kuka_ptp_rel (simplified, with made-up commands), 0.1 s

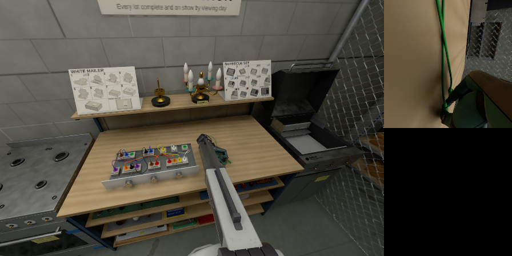R joints 8 75 242 -52 -109 57, 604 -224 10, -77 -10 -63, 10 -99 3, 0, tips 13 41 121, 16 63 122, 6 37 84, -8 30 74, -17 31 65. Torso joints 692. Base. Camera 38 151 825, 77 -18 -61, -23 -97 0

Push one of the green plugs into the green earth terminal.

PTP_REL {A1 0.01, A2 0.16, A3 -0.6, A4 -0.04, A5 -0.09, A6 -0.13}
SET_ring({ring_x 0.1, ring_y -0.3, ring_z -0.9})
SET_little({little_x 0.1, little_y -0.7, little_z -2.0})
